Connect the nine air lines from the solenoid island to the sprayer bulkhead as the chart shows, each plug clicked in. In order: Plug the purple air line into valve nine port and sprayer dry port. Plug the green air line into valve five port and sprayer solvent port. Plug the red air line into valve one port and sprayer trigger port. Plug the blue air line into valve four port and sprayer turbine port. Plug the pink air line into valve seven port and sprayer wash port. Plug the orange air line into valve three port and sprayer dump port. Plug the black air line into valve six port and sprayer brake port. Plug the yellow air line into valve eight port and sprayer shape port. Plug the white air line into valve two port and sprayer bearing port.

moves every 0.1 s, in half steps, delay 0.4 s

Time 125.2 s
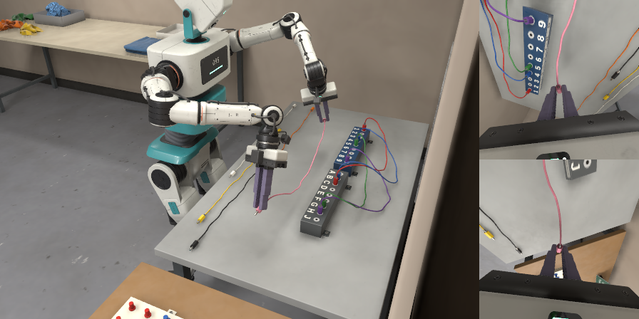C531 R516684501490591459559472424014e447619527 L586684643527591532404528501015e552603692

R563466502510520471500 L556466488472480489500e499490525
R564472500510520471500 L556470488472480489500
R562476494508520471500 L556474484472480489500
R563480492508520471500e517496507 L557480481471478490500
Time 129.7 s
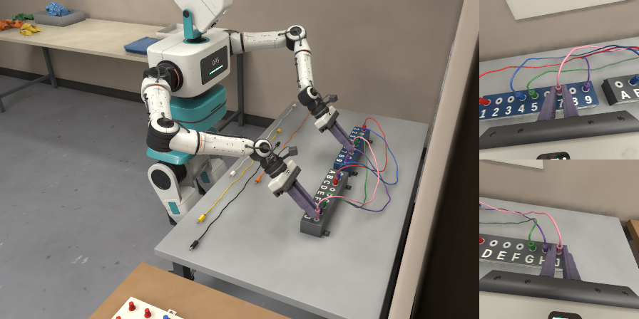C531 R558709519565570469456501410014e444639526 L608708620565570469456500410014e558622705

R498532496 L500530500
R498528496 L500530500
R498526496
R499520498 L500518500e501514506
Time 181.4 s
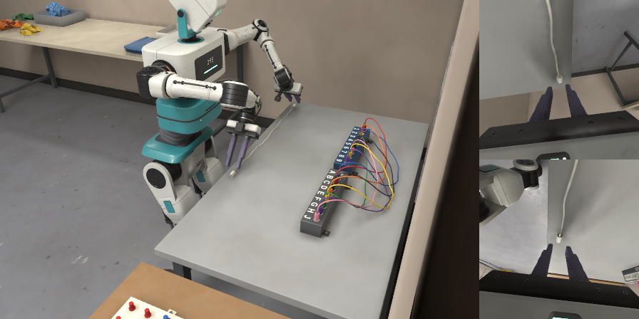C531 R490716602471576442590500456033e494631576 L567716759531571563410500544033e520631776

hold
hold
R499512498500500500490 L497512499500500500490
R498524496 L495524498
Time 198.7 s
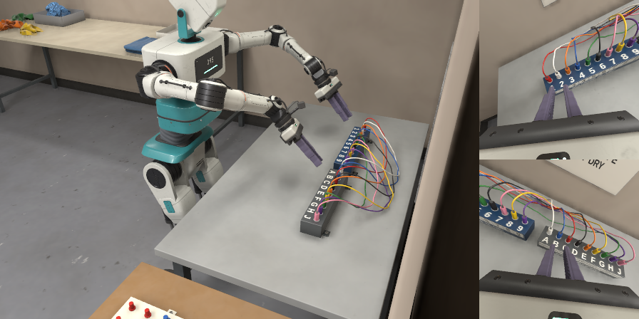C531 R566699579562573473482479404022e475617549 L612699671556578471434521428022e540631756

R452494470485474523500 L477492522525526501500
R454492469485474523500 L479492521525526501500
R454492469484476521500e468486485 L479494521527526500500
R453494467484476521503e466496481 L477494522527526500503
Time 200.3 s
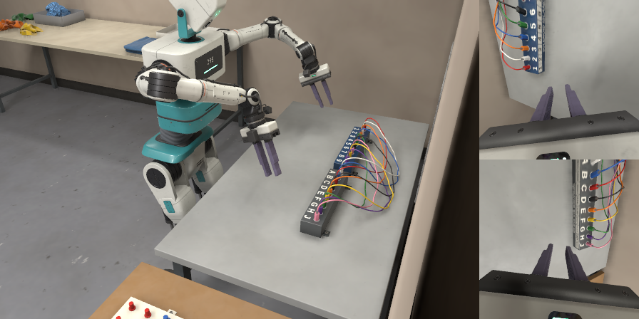C531 R522692549527591467576459449032e444605534 L592692692541591502413539529031e537624760

R454492465485476523500e472518489 L483492524527524500500
R454492465482476522500e471516490 L483492524527524500500
R454492465482474522500e470510493 L482492522525526501503
R454490465484474521500e468512493 L482490522525526501500
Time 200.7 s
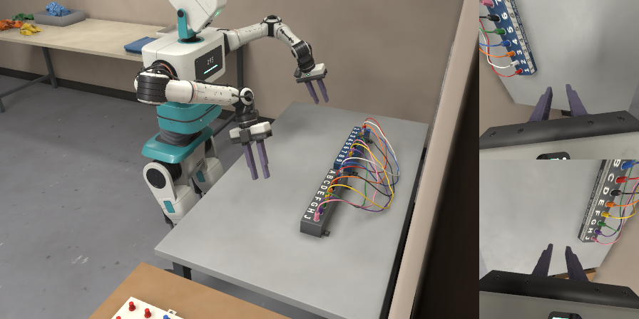C531 R513690543520590462589467468032e437607531 L588690696542590510420532550035e536622760

R454490465484476521500e464520491 L482492522525526501500
R456492466486478520503 L483492520524524499500
R460492468486478520500 L483492520522522500500
R468492476487482515500 L488492517519518502500
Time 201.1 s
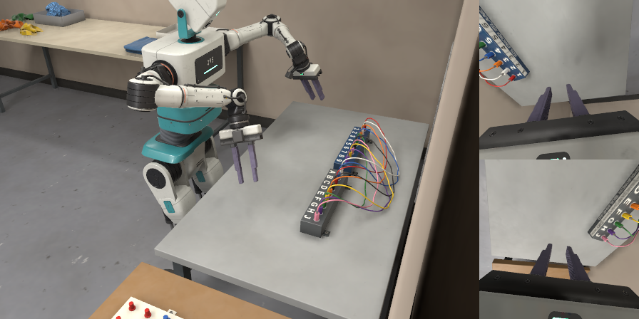C531 R501688534513587453598482493036e429610529 L584688702545587520434518573038e536622761

R477494485492488511500 L492496511512514501500
R485496487495492507500 L495498507509508500500
R491498491495494504500 L496498506506504499500
R496500495 L498500501503502501500
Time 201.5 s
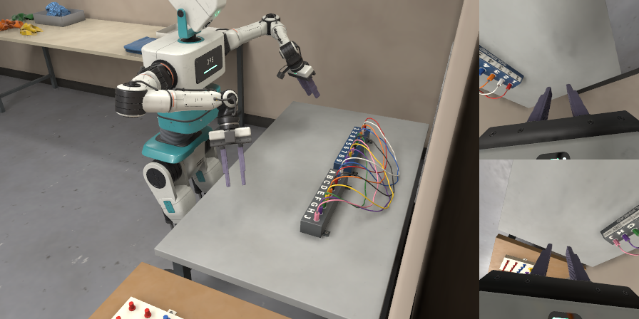C531 R492686527510583445599496511039e422613528 L580686706549583526447504585038e535621762

L500500500
hold
hold
hold
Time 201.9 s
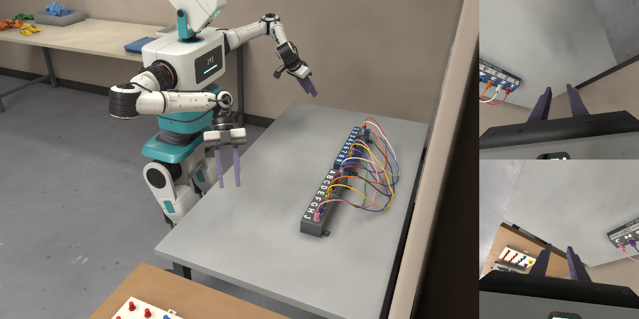C531 R490685525509582443599500515039e420614528 L579685707550582528451500587038e534621762

hold
hold
hold
hold
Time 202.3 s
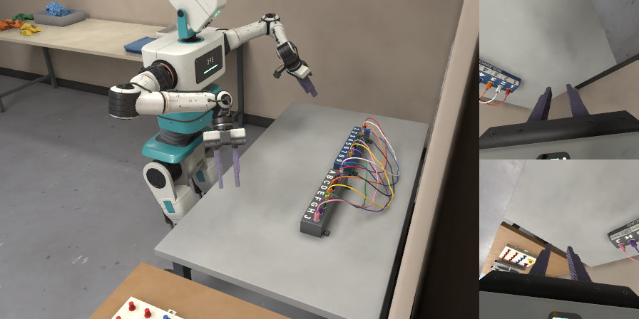C531 R490685525509582443599500515039e420614528 L579685707550582528451500587038e534621762

hold
hold
hold
hold
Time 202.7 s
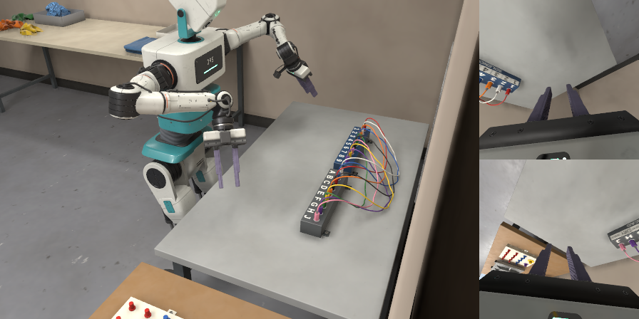C531 R490685525509582443599500515039e420614528 L579685707550582528451500587038e534621762

hold
hold
hold
hold
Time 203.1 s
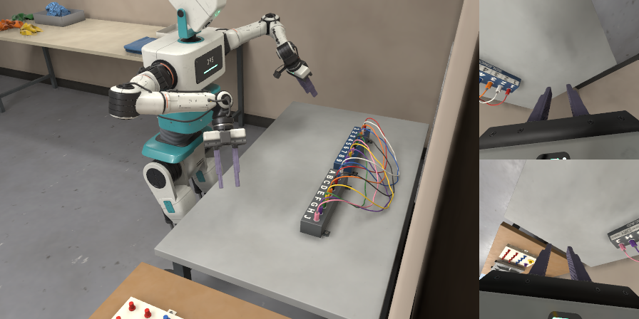C531 R490685525509582443599500515039e420614528 L579685707550582528451500587038e534621762

done
